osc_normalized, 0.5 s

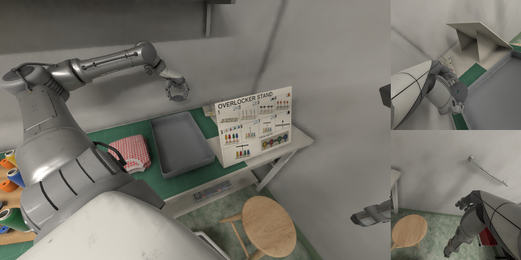R 348 -162 323, 0 0 -100, 54 -84 0, 104, tips 9 -10 133, 25 112 135, 7 113 135, -11 113 131. L 524 493 209, 0 0 -100, -79 62 0, 50, tips 13 -17 134, 26 -83 136, 7 -82 135, -11 -47 60. Base. Camera 117 53 554, 56 45 -70, 62 -78 0

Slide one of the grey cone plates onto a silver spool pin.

[0.003, 0.000, -0.001, 0.000, 0.000, 0.000, -1.00, 0.000, 0.000, 0.000, 0.000, 0.000, 0.000, 0.000, 0.000, 0.000, 0.000, 0.000, 0.000, 0.003, 0.000, -0.001, 0.000, 0.000, 0.000, 0.32, 0.000, 0.000, 0.000, 0.000, 0.000, 0.000, 0.000, 0.000, 0.000, 0.000, 0.000, 0.000, 0.166, 0.097, -0.377]
